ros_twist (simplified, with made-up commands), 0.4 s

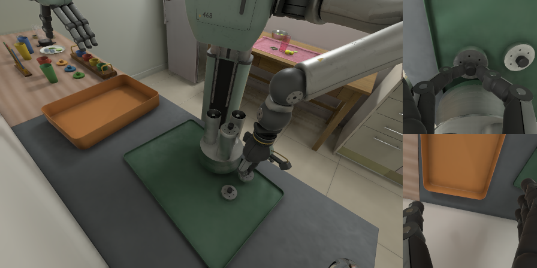R 436 -388 337, 0 0 -100, 0 100 0, 126, tips 0 -75 145, 23 74 147, 0 74 147, -23 74 147. L 461 240 57, 1 -1 -100, 87 -50 1, 11, tips 0 16 144, 23 -96 135, 0 -12 145, -23 -97 133. Base. Camera 852 188 560, -67 -21 -71, -36 93 7

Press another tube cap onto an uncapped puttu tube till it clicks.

right_twist: {linear: {x: 0.000, y: 0.000, z: 0.000}, angular: {x: 0.00, y: 0.00, z: 0.00}}
right_gripper: {position: 0.126}
right_thumb: {thumb_x: 0.000, thumb_y: 0.000, thumb_z: 0.000}
right_index: {index_x: 0.000, index_y: 0.000, index_z: 0.000}
right_middle: {middle_x: 0.000, middle_y: 0.000, middle_z: 0.000}
right_ring: {ring_x: 0.000, ring_y: 0.000, ring_z: 0.000}
left_twist: {linear: {x: -0.002, y: 0.000, z: 0.217}, angular: {x: 0.00, y: 0.00, z: 0.00}}
left_gripper: {position: 0.000}
left_thumb: {thumb_x: 0.000, thumb_y: -0.004, thumb_z: -0.002}
left_index: {index_x: 0.000, index_y: 0.012, index_z: 0.007}
left_middle: {middle_x: 0.000, middle_y: 0.000, middle_z: 0.000}
left_ring: {ring_x: 0.000, ring_y: 0.020, ring_z: 0.012}
cmd_vel: {linear: {x: 0.000, y: 0.000}, angular: {z: 0.000}}
